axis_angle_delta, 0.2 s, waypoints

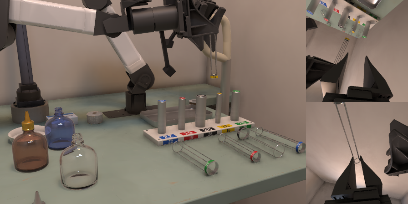R 286 408 251, 29 95 12, -96 29 1, 18. L 202 453 202, 80 7 -59, -19 97 -14, 46. Camera 954 -94 290, -86 44 -26, 45 89 0

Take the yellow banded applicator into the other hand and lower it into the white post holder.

right position: 0.0 0.9 -0.4; rotation: 0.53 -0.85 0.00 0.7; gripper: 1.6
left position: -0.2 0.2 0.0
